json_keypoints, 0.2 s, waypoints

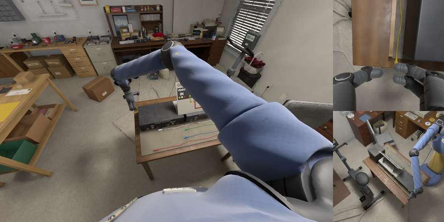R 896 111 64, 3 -7 -100, -100 0 -4, 22, tips 0 -23 158, 15 21 160, -15 21 160. Base. Camera 136 -20 810, 65 -15 -75, -23 -97 0
{"arm": {"points": [891.3, 119.6, 183.9, 916.4, 111.1, 65.1, 874.6, 111.2, 63.6], "thumb": [0.0, -23.0, 158.3], "index": [15.2, 21.3, 160.1], "middle": [-15.2, 21.3, 160.0]}, "base": [0.0, 0.0, 0.000]}

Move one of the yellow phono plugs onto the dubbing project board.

{"arm": {"points": [884.9, 119.4, 182.6, 911.9, 111.6, 64.0, 869.7, 111.3, 62.0], "thumb": [0.0, -23.2, 158.3], "index": [15.2, 20.7, 160.0], "middle": [-15.2, 21.3, 160.2]}, "base": [0.2, 0.4, -0.001]}
